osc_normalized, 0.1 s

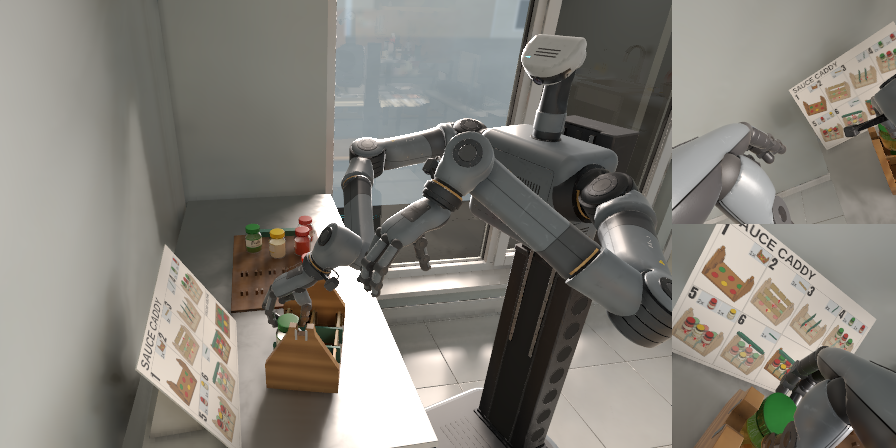R 686 -41 165, 1 0 -100, 87 -49 1, 40, tips 17 17 123, 26 75 125, 6 74 124, -14 43 56. L 569 188 398, 0 0 -100, -100 0 0, 96, tips 17 13 122, 29 -106 123, 6 -107 125, -18 -107 121. Camera 947 725 811, -39 -80 -45, -90 43 2

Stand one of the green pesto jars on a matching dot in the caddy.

[-0.006, -0.008, -0.007, 0.000, 0.000, 0.000, 0.47, 0.000, 0.000, 0.000, 0.000, 0.000, 0.000, 0.000, 0.000, 0.000, 0.000, 0.000, 0.000, 0.000, 0.000, 0.000, 0.000, 0.000, 0.000, -1.00, 0.000, 0.000, 0.000, 0.000, 0.000, 0.000, 0.000, 0.000, 0.000, 0.000, 0.000, 0.000]
